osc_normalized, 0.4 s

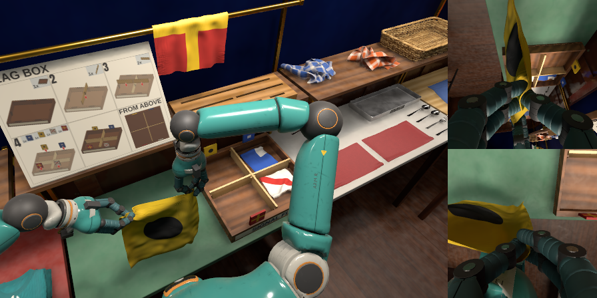R 370 -125 1143, 0 2 -100, 8 -100 -2, 0, tips 0 -5 146, 12 2 147, -12 7 147. L 374 58 1145, 11 -67 -73, 99 -1 16, 0, tips 0 5 146, 12 -2 146, -12 -5 148. Base. Camera -86 33 1795, 61 -35 -71, -48 -88 2

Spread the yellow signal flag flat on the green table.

[0.000, 0.000, 0.000, 0.000, 0.000, 0.000, 1.00, 0.000, 0.000, 0.000, 0.000, 0.000, 0.000, 0.000, 0.000, 0.000, 0.000, 0.000, 0.000, 0.000, 0.000, 0.000, 1.00, 0.000, 0.000, 0.000, 0.000, 0.000, 0.000, 0.000, 0.000, 0.000, -0.005, -0.039, 0.000]
